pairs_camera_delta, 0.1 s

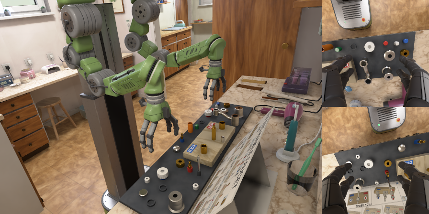R -1 113 763, 10 89 43, 71 -37 60, 109, tips 18 -63 147, 18 62 147, -18 62 147, -18 -62 147. L 284 -71 1114, 10 90 43, 67 -38 63, 109, tips 18 63 147, 18 -62 147, -18 -62 147, -18 62 147. Base. Camera 593, -10 -90 -43

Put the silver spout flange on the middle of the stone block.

R: position x=-10 y=+18 z=+0 rotation rx=+1.8 ry=+15.6 rz=+7.6 grip=-16 thumb thumb_x=+0 thumb_y=+6 thumb_z=+0 index index_x=+0 index_y=-11 index_z=+0 middle middle_x=+0 middle_y=-11 middle_z=+0 ring ring_x=+0 ring_y=+11 ring_z=+0 | L: position x=+31 y=+25 z=+33 rotation rx=+1.1 ry=+11.9 rz=+5.3 grip=-15 thumb thumb_x=+0 thumb_y=-6 thumb_z=+0 index index_x=+0 index_y=+11 index_z=+0 middle middle_x=+0 middle_y=+11 middle_z=+0 ring ring_x=+0 ring_y=-11 ring_z=+0 | base forward=+0 left=+0 turn_left=+0.0
